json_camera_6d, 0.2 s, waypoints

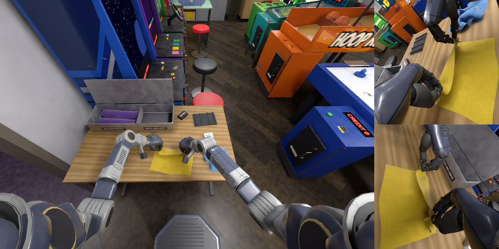R -8 161 826, 0 61 79, -71 -56 43, 0, tips 15 44 122, 21 57 125, 4 56 125, -13 52 121, -28 54 109. L -174 149 845, 0 61 79, -81 46 -35, 0, tips 15 -50 120, 22 -55 125, 4 -53 124, -12 -51 122, -28 -53 109. Base. Head 0 52. Camera 830, 0 -61 -79
{"right": {"position": [-0.008, 0.161, 0.826], "rotation": [-0.702, 0.563, -0.437, -0.713, -0.556, 0.428], "gripper": 0.000, "thumb": [0.015, 0.044, 0.122], "index": [0.021, 0.057, 0.125], "middle": [0.004, 0.056, 0.125], "ring": [-0.013, 0.052, 0.121], "little": [-0.028, 0.054, 0.109]}, "left": {"position": [-0.174, 0.149, 0.845], "rotation": [0.582, 0.643, -0.497, -0.813, 0.463, -0.353], "gripper": 0.000, "thumb": [0.015, -0.050, 0.120], "index": [0.022, -0.055, 0.125], "middle": [0.004, -0.053, 0.124], "ring": [-0.012, -0.051, 0.122], "little": [-0.028, -0.053, 0.109]}, "base": [0.000, 0.000, 0.000], "head": [0.001, 0.908]}

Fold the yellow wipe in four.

{"right": {"position": [-0.011, 0.178, 0.820], "rotation": [-0.701, 0.563, -0.438, -0.713, -0.554, 0.430], "gripper": 0.000, "thumb": [0.017, 0.061, 0.114], "index": [0.020, 0.044, 0.120], "middle": [0.005, 0.051, 0.122], "ring": [-0.013, 0.052, 0.121], "little": [-0.028, 0.054, 0.109]}, "left": {"position": [-0.176, 0.161, 0.842], "rotation": [0.582, 0.643, -0.498, -0.813, 0.462, -0.354], "gripper": 0.000, "thumb": [0.018, -0.062, 0.114], "index": [0.021, -0.043, 0.120], "middle": [0.004, -0.050, 0.122], "ring": [-0.012, -0.051, 0.122], "little": [-0.028, -0.053, 0.109]}, "base": [0.000, 0.000, 0.000], "head": [0.002, 0.908]}
